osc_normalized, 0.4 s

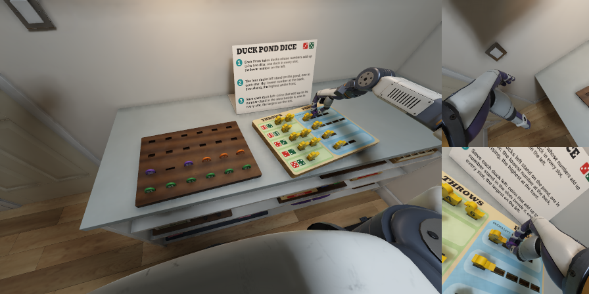R 550 -586 861, 0 -1 -100, 99 11 0, 1, tips 15 37 124, 23 54 125, 6 53 125, -11 43 56, -22 41 51. L 607 380 1217, 0 0 -100, -100 0 0, 96, tips 15 12 123, 21 -106 124, 4 -106 125, -13 -107 122, -28 -104 102. Base. Head -15 51. Camera 124 -19 1290, 61 -16 -78, -25 -97 0

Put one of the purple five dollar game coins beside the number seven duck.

[0.008, -0.003, -0.041, 0.012, -0.004, 0.056, 1.00, 0.000, 0.000, 0.000, 0.000, 0.000, 0.000, 0.000, 0.000, 0.000, 0.000, 0.000, 0.000, 0.000, 0.000, 0.000, 0.000, 0.000, 0.000, 0.000, 0.000, 0.000, -1.00, 0.000, 0.000, 0.000, 0.000, 0.000, 0.000, 0.000, 0.000, 0.000, 0.000, 0.000, 0.000, 0.000, 0.000, 0.000, 0.000, 0.000, 0.000, 0.000, 0.000]
